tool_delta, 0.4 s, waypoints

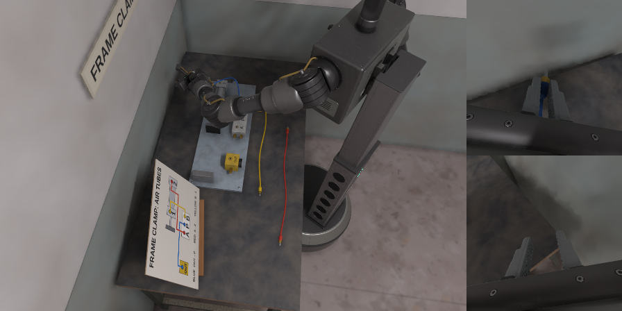R 431 1251 1421, -62 67 41, 57 1 82, 36. L -268 1278 1215, -59 65 49, 64 0 77, 12. Base. Camera 1389, 0 85 53, 100 0 0

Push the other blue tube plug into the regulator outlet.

R500499500500501500500 L479429447497496452488 B500500500
